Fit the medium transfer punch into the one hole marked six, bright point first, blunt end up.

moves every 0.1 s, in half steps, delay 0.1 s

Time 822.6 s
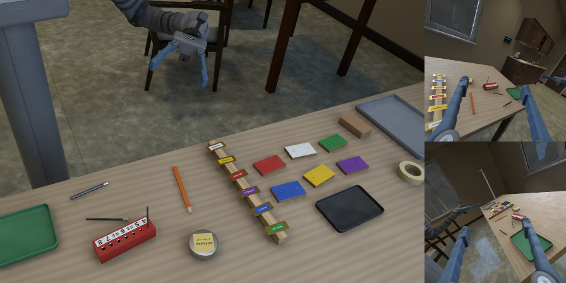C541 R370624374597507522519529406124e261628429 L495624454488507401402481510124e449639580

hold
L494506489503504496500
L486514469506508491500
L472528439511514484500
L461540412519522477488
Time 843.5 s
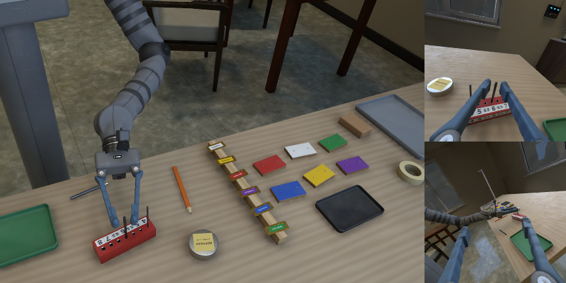C541 R370624374597507522519529406124e261628429 L475662363527529408404500472022e473639505

L486454546
L480430565500500500522
L478406577e530490561
L476394579500500500523
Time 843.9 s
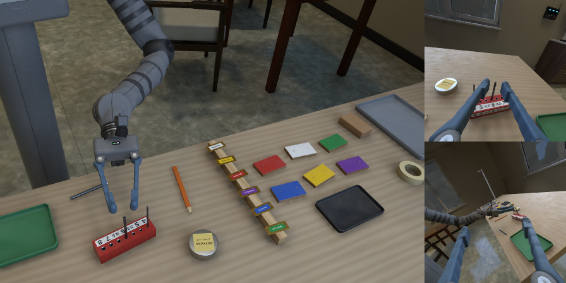C541 R370624374597507522519529406124e261628429 L474655370527529408404500471038e476639510

L478402567
L483422552
L492452531
L495474515
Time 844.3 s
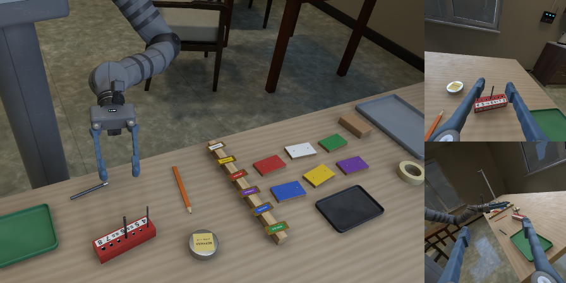C541 R370624374597507522519529406124e261628429 L471641380527529408404500472050e480637517

hold
hold
hold
hold
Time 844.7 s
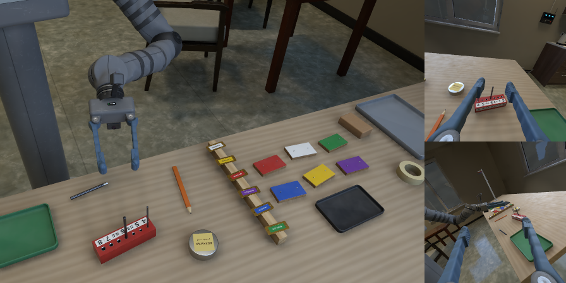C541 R370624374597507522519529406124e261628429 L470639381527529408404500471050e481636518

hold
hold
hold
hold
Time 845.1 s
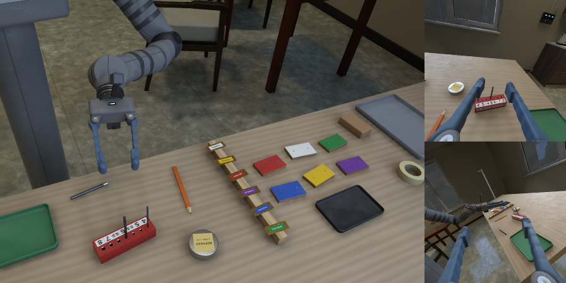C541 R370624374597507522519529406124e261628429 L470639381527529408404500471050e481636518

hold
hold
hold
hold
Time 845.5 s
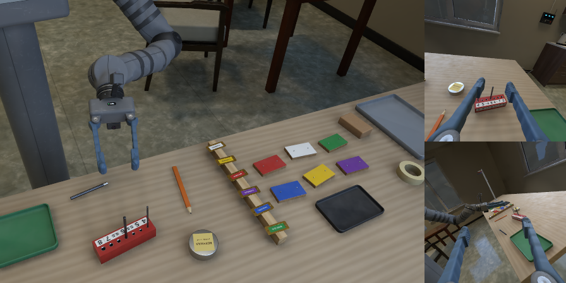C541 R370624374597507522519529406124e261628429 L470639381527529408404500471050e481636518

hold
hold
hold
hold
